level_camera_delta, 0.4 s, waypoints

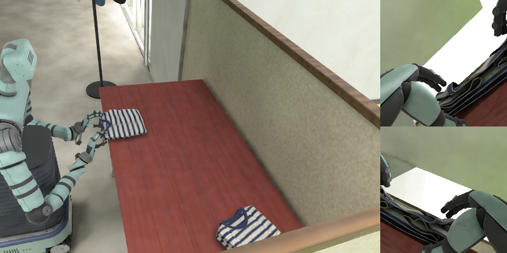R -322 1019 1077, 66 0 75, 1 -100 -1, 60, tips 13 3 104, 18 76 105, 3 76 105. L -368 1019 1211, 97 0 24, 0 100 0, 60, tips 13 -3 105, 18 -76 105, 4 -76 105. Base. Camera 1818, 7 64 77, 99 -11 0

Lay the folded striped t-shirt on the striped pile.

R491477497499500499501t500500500i500500500m500500500 L493476498500500500501t500500500i500500500m500500500 B500500500
